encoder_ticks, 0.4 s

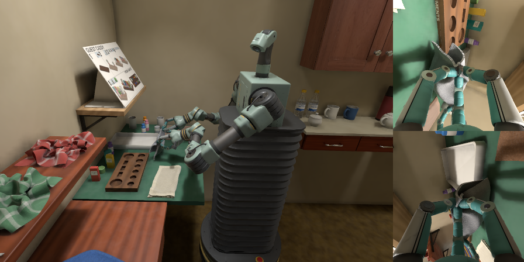R joints 8 34 -24 125 22 -68 -88, 535 -226 910, 89 12 -44, -43 56 -71, 5, tips 0 -12 145, 8 5 142, -9 4 143. L joints 51 14 -88 111 20 -104 -24, 535 -48 910, 88 -18 -44, 46 58 68, 6, tips 0 14 145, 8 -5 142, -9 -4 143. Torso joints 410. Base. Camera 350 1054 1511, -2 -90 -43, -100 0 4
2135,2441,1774,3472,2293,1274,1050,5,0,-12,145,8,5,142,-9,4,143,2627,2206,1043,3307,2280,869,1771,6,0,14,145,8,-5,142,-9,-4,143,410,0,0,2048

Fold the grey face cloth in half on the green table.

2034,2435,1784,3468,2152,1405,1049,8,0,6,134,-13,-8,127,13,-7,127,2570,2208,997,3305,2172,866,1812,6,0,-5,134,-12,7,127,12,6,128,410,0,0,2048
